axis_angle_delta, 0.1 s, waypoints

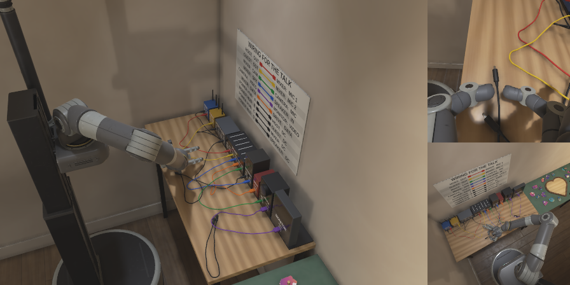R 473 91 46, 13 71 -69, 99 -6 13, 12, tips 0 -19 158, 30 123 159, 0 16 160, -30 125 157. Base. Camera 155 -1349 1382, 26 72 -64, 94 -35 -1

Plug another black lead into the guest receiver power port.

position: 0.1 0.8 -0.5; gripper: 1.2; thumb: 0.0 0.1 0.0; index: 0.0 0.1 -0.1; middle: 0.0 0.1 0.0; ring: 0.0 0.0 0.0
base: 0.0 0.0 0.0
